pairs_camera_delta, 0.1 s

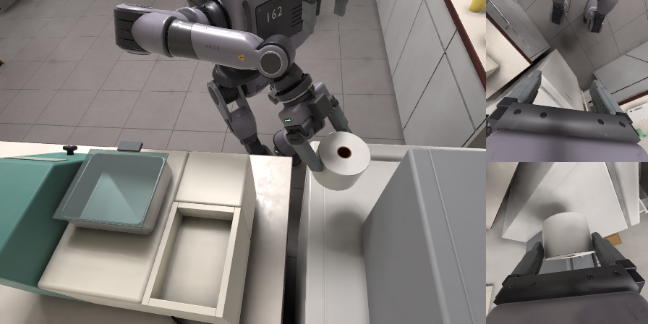R 174 -27 565, 56 75 35, 67 -66 34, 93. L 198 -350 687, 12 56 82, 80 -54 26, 94. Camera 648, -12 -56 -82

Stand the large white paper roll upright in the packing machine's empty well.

R: position x=-39 y=-9 z=-25 rotation rx=+1.1 ry=+4.7 rz=+7.0 grip=-9 | L: position x=+0 y=+0 z=+0 rotation rx=+0.0 ry=+0.0 rz=+0.0
